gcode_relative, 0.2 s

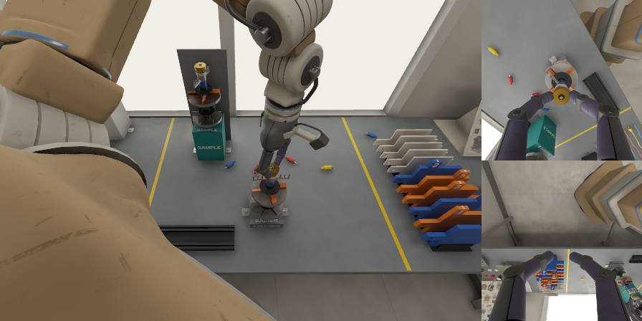R 352 -299 312, 18 18 -97, -71 70 0, 24, tips 0 -21 146, 0 20 147. L 330 243 212, 0 0 -100, -97 -23 0, 23, tips 0 19 146, 0 -20 147. Base. Head 48 50. Camera 69 56 609, 43 48 -77, 74 -67 0

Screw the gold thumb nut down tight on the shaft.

T2 G91 G1 X0.0 Y0.0 Z0.0 A0.0 B0.0 C6.0 S27.8
T2 M100 (thumb) 0.0 5.7 0.8
T2 M100 (index) 0.0 -6.7 1.0
